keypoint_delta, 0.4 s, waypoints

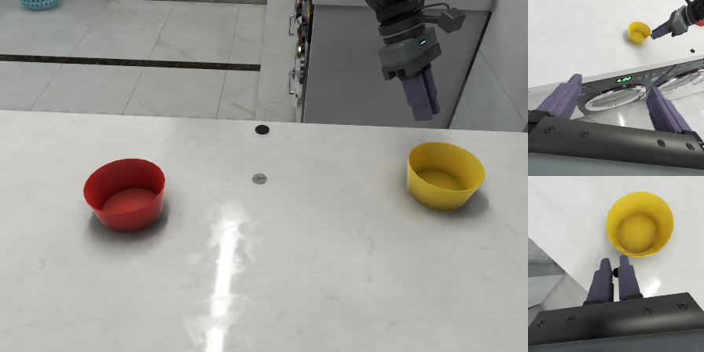R 271 417 604, 39 84 -37, -68 0 -73, 14. L 573 224 870, -34 61 -71, -90 2 44, 94. Base. Camera 1677, 1 69 73, 100 -2 0

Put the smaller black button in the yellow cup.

R499501501491499489509499509 L499501500500500501500500501 B499500498
